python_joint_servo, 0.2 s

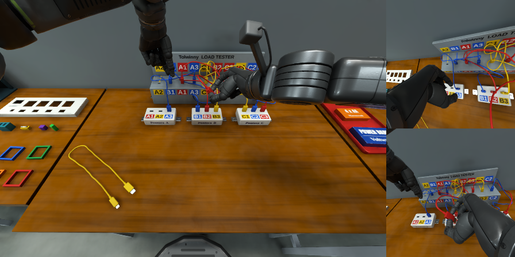R joints 132 47 -105 123 60 -50 124, 538 -48 178, 17 69 -71, 97 -24 0, 5, tips 17 32 107, 18 59 108, 7 45 62, -10 43 56, -22 41 50. L joints 133 16 -105 65 101 -87 81, 630 74 198, -22 -26 -94, -81 -49 32, 11, tips 15 -29 124, 15 -65 125, 6 -44 74, -10 -40 66, -21 -39 59. Torso joints 138. Base. Head 0 36. Camera 200 -1 426, 65 0 -76, 0 -100 0
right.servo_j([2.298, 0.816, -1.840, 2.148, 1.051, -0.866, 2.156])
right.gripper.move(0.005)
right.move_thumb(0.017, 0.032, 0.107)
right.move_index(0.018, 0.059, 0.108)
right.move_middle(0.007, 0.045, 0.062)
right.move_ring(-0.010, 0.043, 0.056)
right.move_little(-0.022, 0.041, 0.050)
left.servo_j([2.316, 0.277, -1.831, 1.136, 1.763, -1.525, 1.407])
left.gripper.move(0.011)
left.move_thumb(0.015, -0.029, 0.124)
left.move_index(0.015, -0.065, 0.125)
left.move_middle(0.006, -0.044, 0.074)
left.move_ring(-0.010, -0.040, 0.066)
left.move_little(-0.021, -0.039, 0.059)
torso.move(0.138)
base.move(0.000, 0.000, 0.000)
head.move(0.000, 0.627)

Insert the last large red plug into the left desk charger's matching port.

right.servo_j([2.275, 0.724, -1.822, 2.144, 0.974, -0.943, 2.291])
right.gripper.move(0.000)
right.move_thumb(0.018, 0.042, 0.103)
right.move_index(0.020, 0.049, 0.102)
right.move_ring(-0.011, 0.043, 0.056)
right.move_little(-0.022, 0.042, 0.051)
left.servo_j([2.349, 0.361, -1.829, 1.255, 1.868, -1.581, 1.575])
left.move_ring(-0.010, -0.040, 0.065)
left.move_little(-0.022, -0.039, 0.059)
head.move(-0.003, 0.627)
